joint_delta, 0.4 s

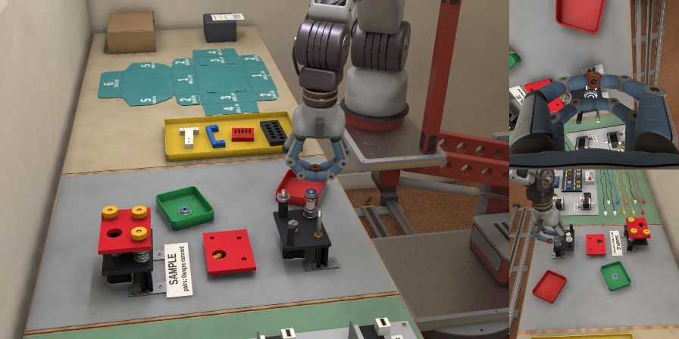R joints -59 24 107 0 50 -108, 574 439 927, 0 -1 -100, -98 22 0, 15, tips 18 -15 132, 18 16 132, -18 6 131, -18 -6 131. Torso joints 342. Camera 839 1392 1502, -14 -86 -50, -99 16 0

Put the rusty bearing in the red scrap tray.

R543444602501457910486t500505497i500493496m500493496r500506496
